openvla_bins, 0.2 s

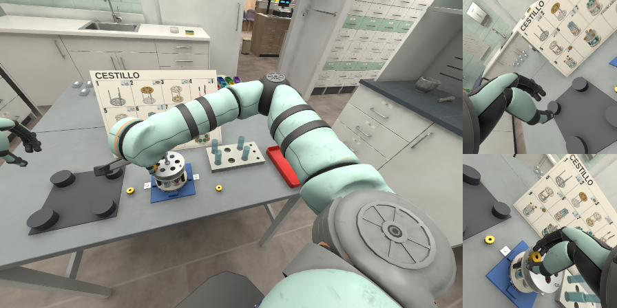R -225 39 466, -10 70 70, -37 -69 63, 21, tips 15 23 104, 20 57 106, 5 56 105. L -443 2 351, -10 70 71, 30 70 -65, 29, tips 12 -19 104, 20 -61 105, 5 -61 105. Base. Camera 496, 9 -69 -71

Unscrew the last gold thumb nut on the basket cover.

127 128 127 122 178 180 67 128 128 128 128 128 128 128 128 128 128 128 128 128 128 128 94 128 128 128 128 128 128 128 128 128 128 128 128
